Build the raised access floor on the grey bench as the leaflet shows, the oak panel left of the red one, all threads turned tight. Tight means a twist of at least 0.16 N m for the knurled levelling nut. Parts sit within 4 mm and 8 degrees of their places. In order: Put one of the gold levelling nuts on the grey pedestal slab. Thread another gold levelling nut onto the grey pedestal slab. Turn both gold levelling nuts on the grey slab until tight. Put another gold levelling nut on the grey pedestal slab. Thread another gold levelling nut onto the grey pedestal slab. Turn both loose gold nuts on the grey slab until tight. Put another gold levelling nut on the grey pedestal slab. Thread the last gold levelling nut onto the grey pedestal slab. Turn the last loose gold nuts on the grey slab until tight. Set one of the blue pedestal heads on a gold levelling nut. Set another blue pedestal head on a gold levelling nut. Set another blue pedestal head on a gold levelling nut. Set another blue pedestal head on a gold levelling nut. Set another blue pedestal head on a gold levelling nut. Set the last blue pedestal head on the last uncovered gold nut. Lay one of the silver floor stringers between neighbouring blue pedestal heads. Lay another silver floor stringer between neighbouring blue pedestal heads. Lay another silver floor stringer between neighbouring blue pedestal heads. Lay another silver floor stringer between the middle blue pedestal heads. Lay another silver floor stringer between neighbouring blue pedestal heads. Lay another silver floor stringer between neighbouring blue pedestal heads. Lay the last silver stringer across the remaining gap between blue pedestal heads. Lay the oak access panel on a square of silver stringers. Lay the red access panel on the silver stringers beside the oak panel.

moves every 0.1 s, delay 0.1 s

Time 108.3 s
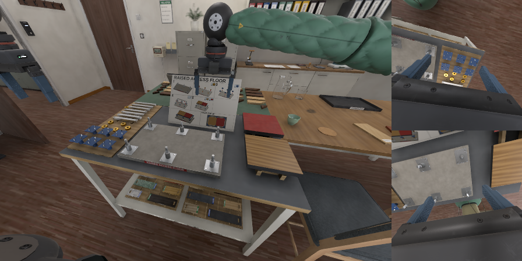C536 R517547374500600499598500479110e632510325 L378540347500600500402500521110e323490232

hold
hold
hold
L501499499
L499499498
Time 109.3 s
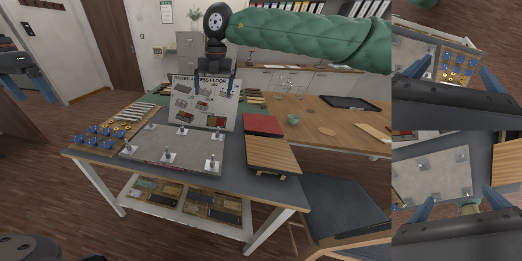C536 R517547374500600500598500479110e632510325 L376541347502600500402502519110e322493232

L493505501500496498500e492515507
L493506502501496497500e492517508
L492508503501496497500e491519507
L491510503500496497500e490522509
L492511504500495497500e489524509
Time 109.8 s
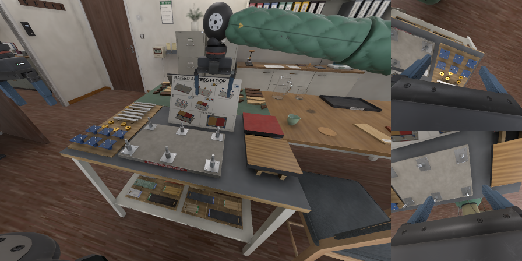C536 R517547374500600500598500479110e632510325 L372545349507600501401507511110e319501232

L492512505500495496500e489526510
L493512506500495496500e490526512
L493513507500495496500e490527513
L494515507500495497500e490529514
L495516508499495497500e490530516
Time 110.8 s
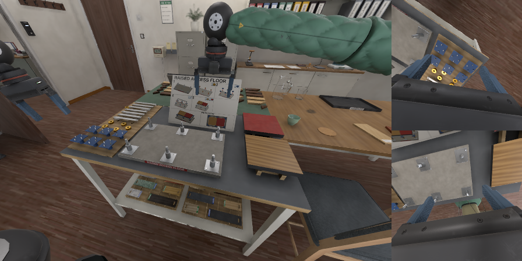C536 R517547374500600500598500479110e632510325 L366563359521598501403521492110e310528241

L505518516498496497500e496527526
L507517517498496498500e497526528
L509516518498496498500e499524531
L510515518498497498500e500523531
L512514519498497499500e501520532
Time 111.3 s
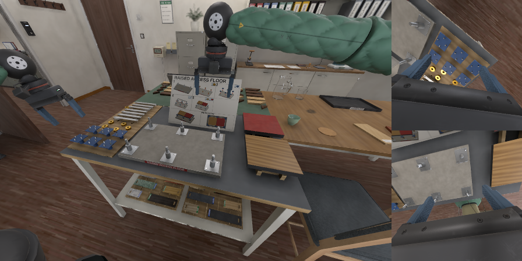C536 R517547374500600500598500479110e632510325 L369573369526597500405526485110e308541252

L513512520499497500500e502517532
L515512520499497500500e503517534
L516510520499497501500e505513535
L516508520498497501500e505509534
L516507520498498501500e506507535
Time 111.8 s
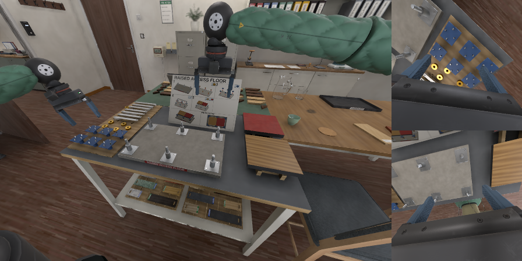C536 R517547374500600500598500479110e633510325 L376580380526597498406525479110e309550266

L516505520499498502500e507505534
L517504519499498503500
L517503519499497503500
Re495503504 L516501518500498503500e509500531
L516499517500498504500e511497530
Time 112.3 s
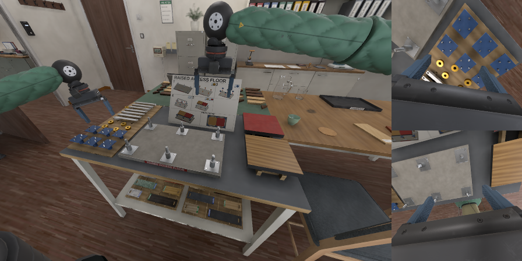C536 R517547373500600500598500479110e632509325 L385584391522597496406520474110e313552284

L516496518500498505500e512494531
L517496519500498505500e513491532
L514496516500498505500e511490527
L512495514501497504500e510491523
L511494512501498504500e510491522
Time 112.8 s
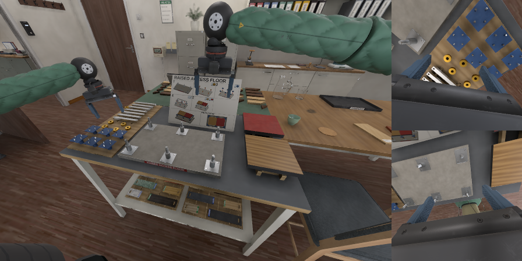C536 R517547373500600500598500479110e632510324 L391583400515599496405513470110e317549294

L509494512501498504500e510490521
L508493511501498505500e510488520
L508493510501498505500e510488519
L507492509501498504500e510489518
L506493508501498503500e509491516
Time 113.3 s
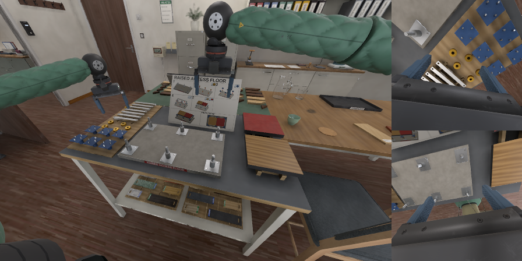C536 R517547373500600500598500479110e632509324 L396581406507600498406506467110e321544303

L505493507501498503500e508491514
L504494505501498503500e508491513
L504493504501499503500e507491511
L503494503501499502500e507493511
L502495503501499502500e505494508
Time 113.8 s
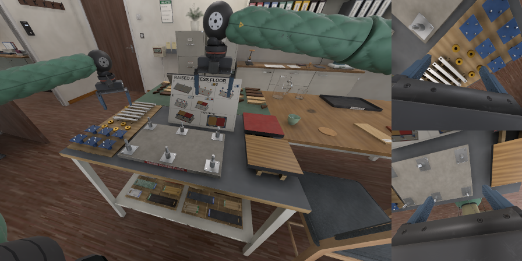C536 R517547373500600500598500479110e632509324 L398578410502600499407502464110e324539307

L502496502e505495508
hold
L501497499500500501500
L501498499
hold
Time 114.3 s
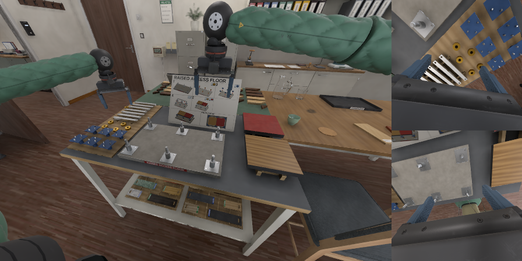C536 R517547373500600500598500479110e632509324 L398577411500600500407500463110e325537309

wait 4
L501497498
L502496497
hold
hold
L500498499
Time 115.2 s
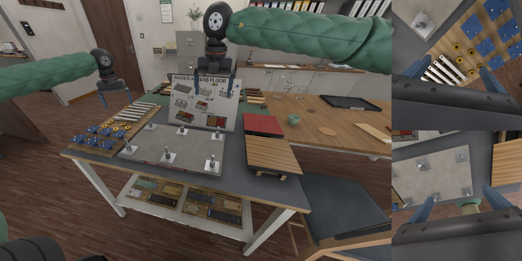C536 R517547373500600500598500479110e632509324 L398577411500600500407500463110e325537309

hold
R503502495500496500460 L501500499500500500460
R506508490500488500460 L501504499500500500460
R509514484500483500460 L501509499500500500460
R511519481500481500460 L501512499500500500460
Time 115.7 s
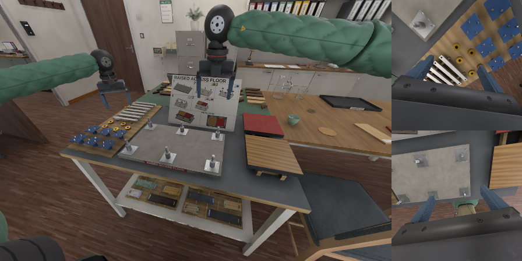C536 R518550371500600500599500490091e634511324 L398579411500600500407500463089e325537309

R512521478500481500462 L501513499500500500464
R513522477500481501500 L500513499
R513521478500482501500e514519495 L500513499
R513522478500482500500e514517494 L501513498
R512521478500482500500 L501514498
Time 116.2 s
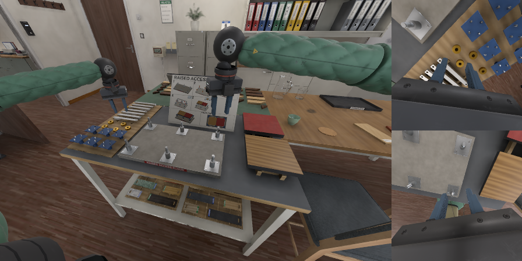C536 R524562360500600500597500524042e643521321 L398586411500600500407500463042e324539309

R513522477500481500500 L500514499
R513522478500481500500 L500514499e502500504
R513522478500481500500 L500514499e502500504
R513522477500482500500 L501513499e502500504
R513522477500482500500 L501514499500499500500
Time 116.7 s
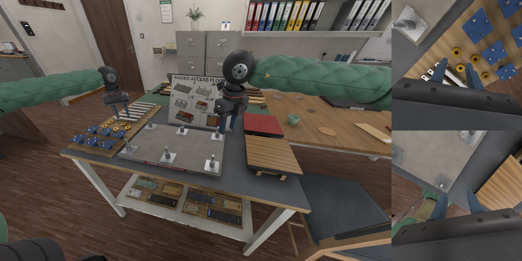C536 R531574349500600500583500556042e651530316 L398595411500600500407500463042e324541308

R512521479500481500500 L501512499
R511517482500481500500 L500511499
R507512487500482500500 L500507499
R504506492500482500500e502508499 L500503499
R502503495499485500500e499504501 L501500499
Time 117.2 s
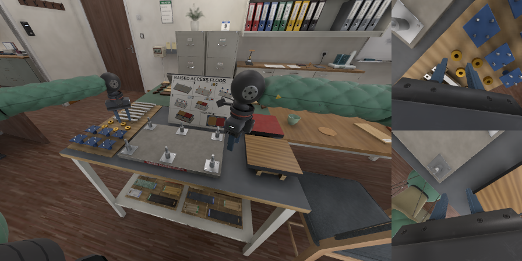C536 R536583340499600500559500581042e658539312 L398601411500600500407500462042e324542309

Re498503502 L501499499
R501499499500498500500
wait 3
R501498498
hold
R501498498
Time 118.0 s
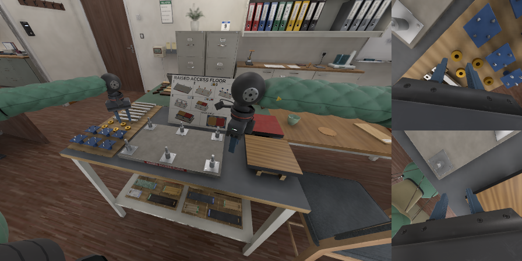C536 R536584339500600500551500586042e658539311 L398602411500600500407500462042e324542309

R501498498
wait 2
L501507498
L501517498
L500525499501500500500
L501527499
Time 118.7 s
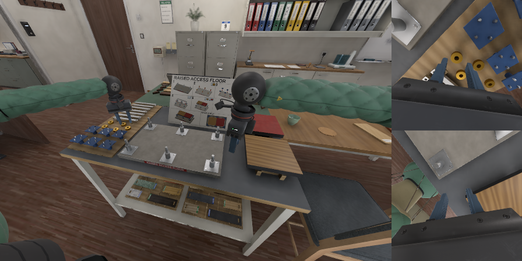C536 R536584339500600500551500586042e658539311 L398605411500600500407500462042e324543309

L501519498
L501509498
L501502498
hold
hold
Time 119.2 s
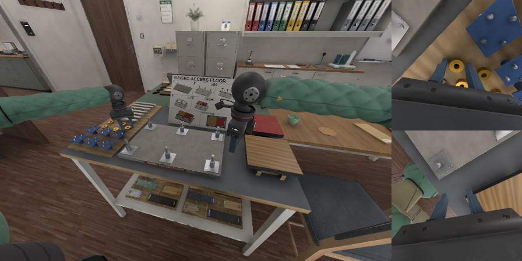C536 R536584339500600500551500586042e658539311 L398615411500600500407500462042e324545309

hold
L500498499500500500478
hold
hold
hold
hold
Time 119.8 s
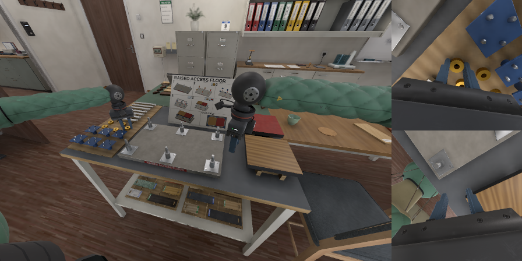C536 R536584339500600500551500586042e658539311 L398615411500600500407500462029e324546309

hold
L501490499
L501477499
L504463497500498500500
L510453492500495500500e504488505
L519454484500492500500e504488505
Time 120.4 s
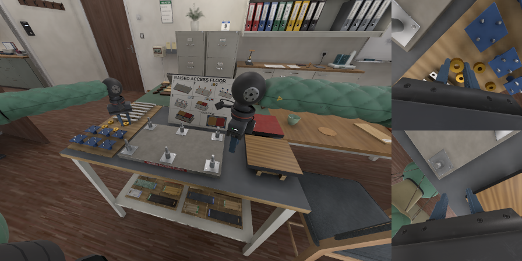C536 R536584339500600500551500586042e659539311 L399604410500600500408501460029e323544308

L528462475500491500500e504490505
L535474469500492500500e504491505
L541482466499492500500
L542490465499491500500
L543495464500491500500
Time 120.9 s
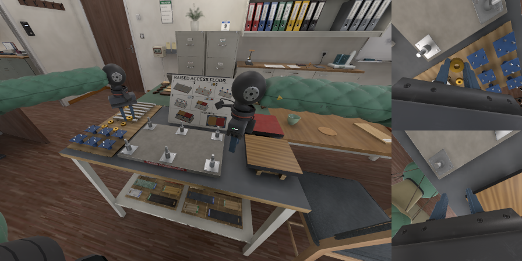C536 R536583339500600500551500586042e658539311 L416589396500600500415500447029e324539309

L543498464500491499500
L543498463499491499500e511490516
L543499463499491500500
L544498463500492500500
L544499463500492499500
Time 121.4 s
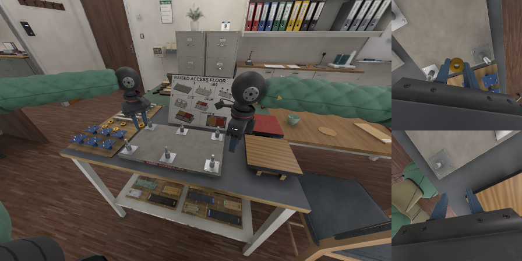C536 R536584339500600500551500586042e658539311 L438589377499600500426500433029e328535314

L543499464499491499500e518488524
L543501463499491500500e523485528
L543501464500491500500e525484529
L540504467500491499500
L534506472500491499500
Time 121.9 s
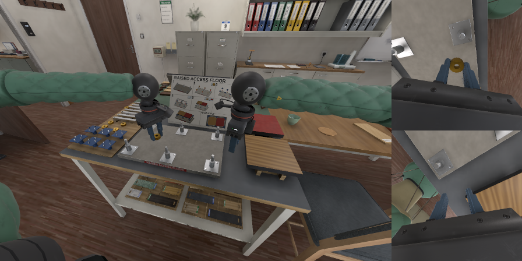C536 R536584339500600500551500586042e658539311 L460590359500600501437500422029e337528326

L524508479500493500500
L513507488
L505503496
hold
L501499499
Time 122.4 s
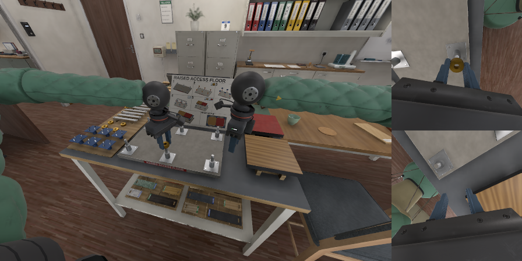C536 R536584339500600500551500586042e657539311 L469593352500600500444500417029e345526334

hold
hold
L500498499
hold
hold
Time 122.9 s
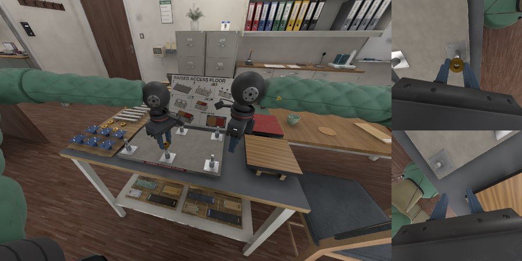C536 R536584339500600500551500586042e658539311 L468593352500600500444500417029e345526334

L500498499
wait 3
L501499499
L502500498
L502501498499500499500
L502502499
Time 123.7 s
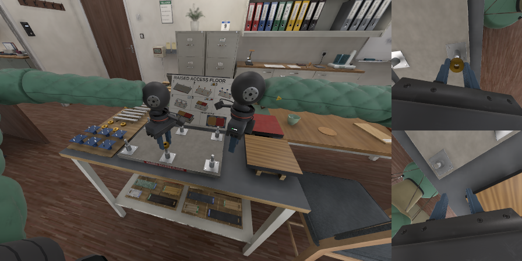C536 R536584339500600500551500586042e658539311 L469594351500600500443500418029e345526334

L501504499500500500500
L501505499
L500504498
L500504498
L501504499
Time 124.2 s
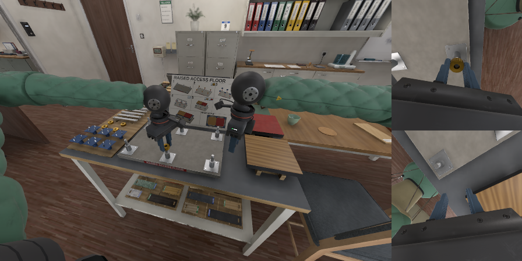C536 R536584339500600500551500586042e658539311 L469597351500600500443500418029e345528335

L501504499e502500503
L501504499
L501504499
L501504499
L500504499
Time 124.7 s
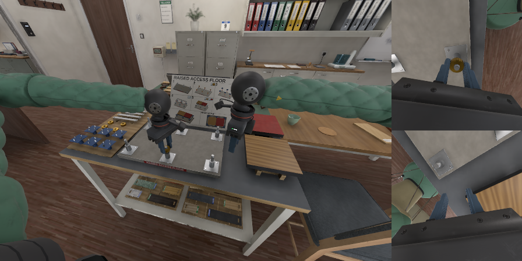C536 R536584339500600500551500586042e658539311 L469600352500600500443500418029e345528335

L500503499
L501502498
hold
L501499499
hold
hold
L501500499500500500513
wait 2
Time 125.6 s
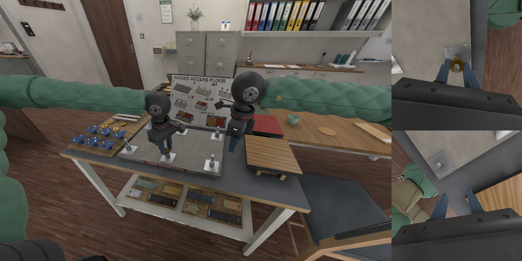C536 R536584339500600500551500586042e658539311 L469601352500600500443500418029e345529336

hold
hold
hold
L500494498
L501481499
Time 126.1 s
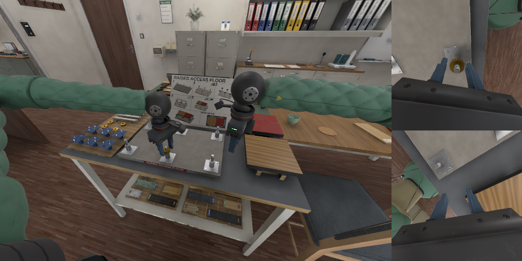C536 R536584339500600500551500586042e658539311 L469602352500600500443500418042e345529336

R499499499 L496471503500499500500
R492499500500499500500 L483471514500497500500e488496485
R484500502500498500500 L469478525500495500500e479503477
R477501503500498500500 L460486533500493500500e477510475
R473501504500498500500 L458494535500493501500e480511478
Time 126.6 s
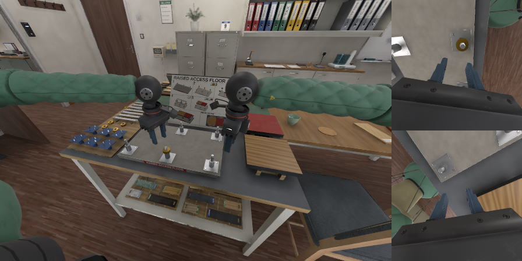C536 R531584340500600500549500587042e654539315 L459590359501600500448500415042e339528328

R472501504500497500500 L457497536500493501500
R474500503 L459497535501493501500
R475501503501498500500 L460497534501493500500
R473501503501498500500 L459497535501493500500
R472501504500497500500e473501519 L457498536501493501500e491508489
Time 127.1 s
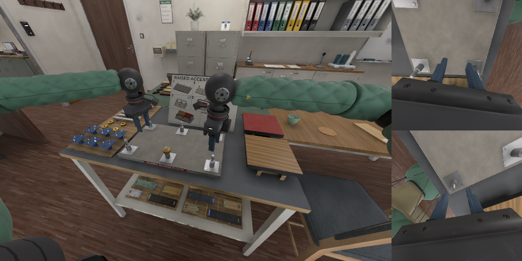C536 R516585343500600500545500589042e642539326 L437589379501600499460500409042e329535316

R473500504500497501500e474500517 L458499535501493501500e495504492
R473500504 L458499535500493501500e496502494
R474501504501498500500 L459498535500493501500
R474501503501497500500 L459498535501493501500
R473501503 L458500535501493500500
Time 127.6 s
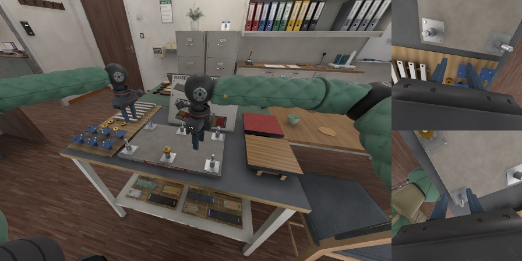C536 R502586345500600500541500591042e628537335 L414589398500600499472499404042e325538310

R473501503500498500500 L459502534501494500500
R473501503500497500500 L460506534501494501500e504499507
R473502504 L461513534501493501500
R474502504500498501500 L467518529501493501500
R474502504500498501500 L478524519501493501500
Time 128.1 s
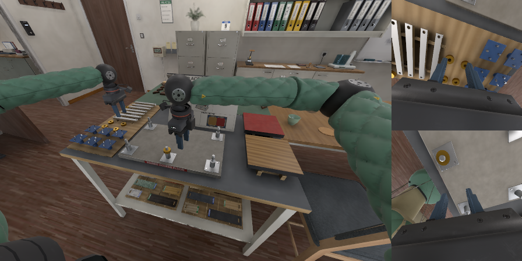C536 R487588348501600500538500593042e614538342 L392594417501600500484500401042e325539309

R473503503501498500500 L489525510501494501500
R473504503501497500500e469503511 L497527503
R475505503e473504509 L500525500
R479506502500498501500e478505507 L501523498
R485507501500497501500e481510506 L502520498
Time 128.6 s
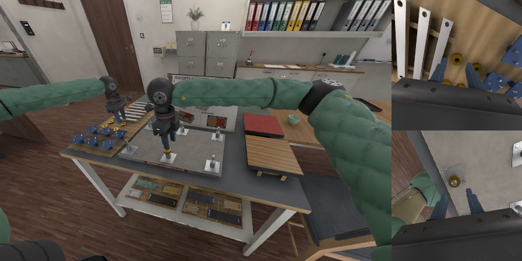C536 R473591350500600500534500594042e600538347 L388608421500600500491500400042e326542311

R493505501500497500500e489508504 L502514499
R498504499500498500500 L502508499
hold
hold
L500498499
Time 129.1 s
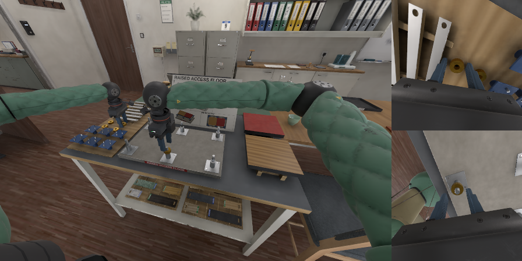C536 R470594351500600500530500595042e596541348 L388615421499600500491500400042e326544311

hold
L500498499500500500478
L500498499
L499498498
R501499499
